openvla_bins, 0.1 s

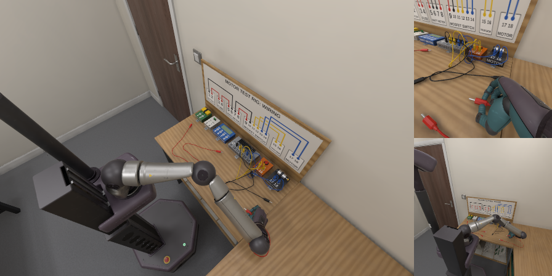R 217 385 969, -28 25 93, 72 -59 38, 2, tips 18 34 106, 18 58 108, 6 44 66, -10 41 58, -21 41 53. Base. Camera 1862, -7 -60 -80

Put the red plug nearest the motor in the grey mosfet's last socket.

124 123 128 128 125 124 0 128 128 127 128 128 128 128 128 128 128 128 128 128 128 128 128 128 128
